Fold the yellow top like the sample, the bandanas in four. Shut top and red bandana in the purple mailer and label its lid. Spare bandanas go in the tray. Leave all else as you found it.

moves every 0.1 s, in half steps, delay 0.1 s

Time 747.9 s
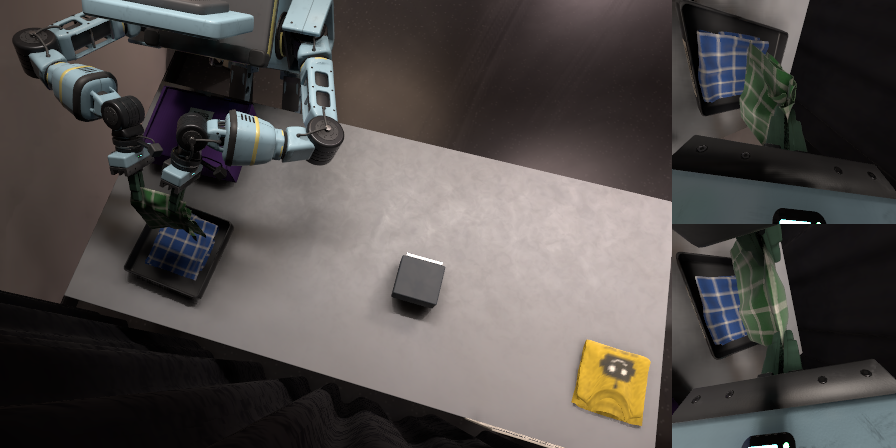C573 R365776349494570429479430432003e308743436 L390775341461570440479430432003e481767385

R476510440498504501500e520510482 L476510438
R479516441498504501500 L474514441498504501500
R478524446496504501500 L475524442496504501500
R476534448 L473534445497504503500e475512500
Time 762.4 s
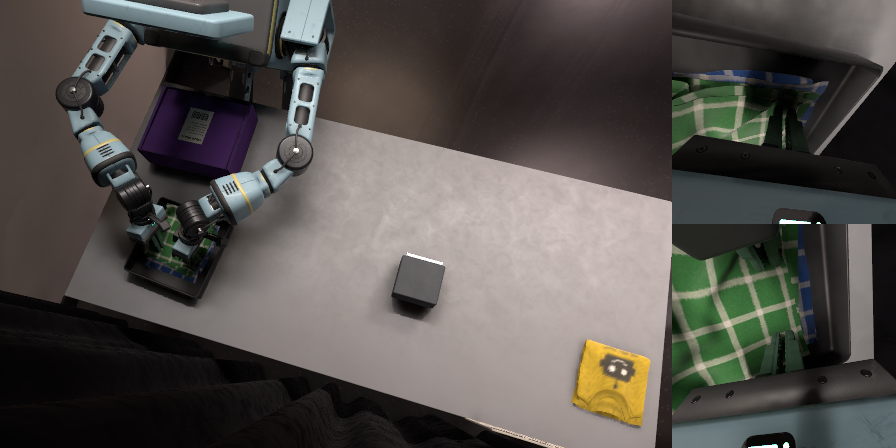C573 R358832333500590457468460415006e318774422 L381833324466589470468459415006e462790386

R498500492 L496502493
R498500494 L497500495
R498500494 L499500496
hold
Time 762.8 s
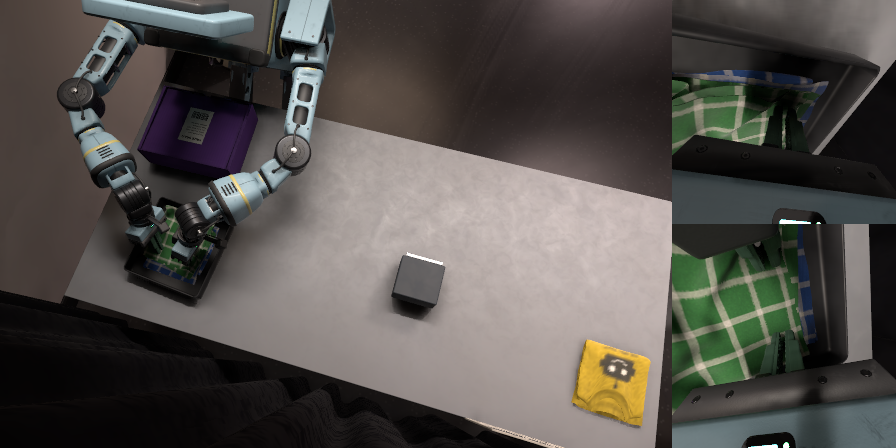C573 R357832332500590457467460415006e319774422 L381832322466589470468459414006e460789386

hold
hold
R500492500 L500490500
R501480502500498500503 L500478500499500498503
R501462504 L501462504
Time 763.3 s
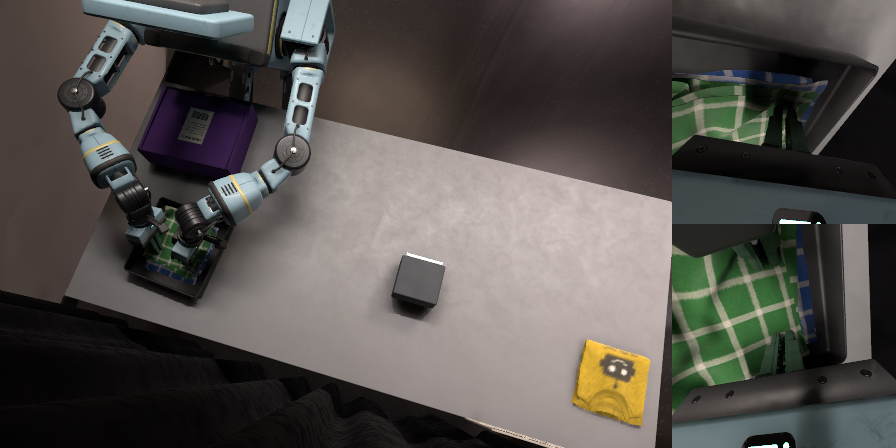C573 R357832331500590457467460415006e319774422 L381832322466589470468459414006e460789386

R502452508500500500510 L501452510501500498509
R504440514502500499500 L506438515
R506434523504498499517 L510432522504498499517
R509430533504498499500 L518432530504496499500
